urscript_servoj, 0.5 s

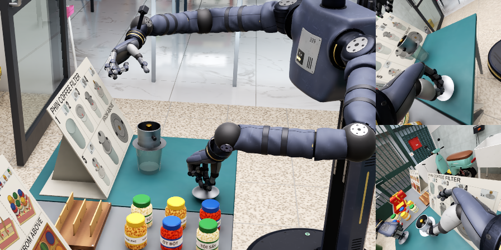R joints 73 46 -67 82 -68 38 -146, 657 -110 262, -10 87 -48, 99 11 0, 85, tips 15 -3 124, 24 96 125, 6 96 126, -10 40 66, -21 39 59. L joints 54 55 -61 90 99 -63 -52, 530 242 45, 0 0 -100, -26 97 0, 7, tips 15 -36 124, 23 -56 125, 7 -60 126, -10 -40 61, -21 -40 55. Torso joints 665. Base. Camera 1066 1636 929, -29 -86 -43, -95 31 2
servoj([1.2721, 0.8023, -1.1681, 1.4367, -1.1915, 0.6702, -2.5471]) # right
rq_move(30) # right
set_thumb([0.015, -0.003, 0.124]) # right
set_index([0.024, 0.096, 0.125]) # right
set_middle([0.006, 0.096, 0.126]) # right
set_ring([-0.010, 0.040, 0.066]) # right
set_little([-0.021, 0.039, 0.059]) # right
servoj([0.9454, 0.9649, -1.0621, 1.5760, 1.7278, -1.1081, -0.9120]) # left
rq_move(236) # left
set_thumb([0.015, -0.036, 0.124]) # left
set_index([0.023, -0.056, 0.125]) # left
set_middle([0.007, -0.060, 0.126]) # left
set_ring([-0.010, -0.040, 0.061]) # left
set_little([-0.021, -0.040, 0.055]) # left
set_torso([0.665])
set_base([0.000, 0.000, 0.0000])

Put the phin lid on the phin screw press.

servoj([1.2710, 0.8026, -1.1681, 1.4373, -1.1914, 0.6692, -2.5478]) # right
rq_move(29) # right
set_middle([0.006, 0.097, 0.126]) # right
set_ring([-0.010, 0.040, 0.065]) # right
servoj([1.1518, 0.8498, -1.0816, 1.6347, 1.5812, -1.1644, -0.4653]) # left
rq_move(255) # left
set_thumb([0.016, -0.044, 0.122]) # left
set_index([0.022, -0.052, 0.123]) # left
set_middle([0.006, -0.055, 0.123]) # left
set_ring([-0.010, -0.041, 0.058]) # left
set_little([-0.021, -0.040, 0.053]) # left
set_base([0.000, 0.000, -0.0004])
